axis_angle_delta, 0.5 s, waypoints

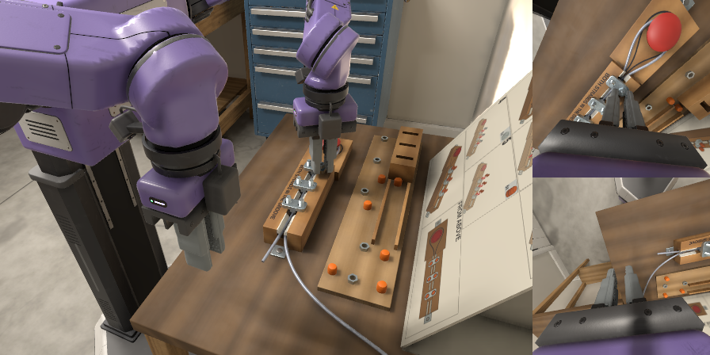R 417 -276 143, 0 0 -100, 1 100 0, 18. L 452 40 59, -1 0 -100, 85 53 0, 12. Base. Camera 623 -520 472, -36 71 -60, 91 42 -5

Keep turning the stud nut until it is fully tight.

right position: 0.0 0.0 0.0
left position: 0.5 0.9 -0.1; rotation: 0.00 -0.01 1.00 65.2; gripper: 2.7
base: 0.0 0.0 -0.1
